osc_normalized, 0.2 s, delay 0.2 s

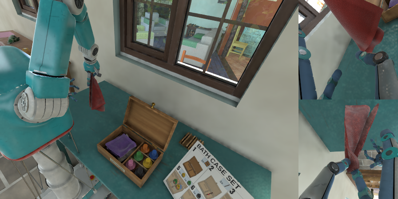R 377 1 362, 25 38 -89, -55 81 19, 0, tips 0 -3 125, 76 0 122, 0 10 125, -75 0 122. L 336 171 181, 62 -77 -13, -78 -62 -3, 40, tips 0 27 123, 94 0 111, 0 -27 123, -94 0 111. Base. Camera -80 -699 811, 67 42 -61, 59 -80 10

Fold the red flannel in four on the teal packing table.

[0.004, -0.001, -0.003, -0.034, 0.045, -0.116, 1.00, 0.000, 0.000, 0.000, 0.000, 0.000, 0.000, 0.000, 0.000, 0.000, 0.000, 0.000, 0.000, -0.005, -0.015, -0.017, -0.037, -0.003, 0.012, 0.37, 0.000, 0.000, 0.000, 0.000, 0.000, 0.000, 0.000, 0.000, 0.000, 0.000, 0.000, 0.000, 0.000, 0.000, 0.000]
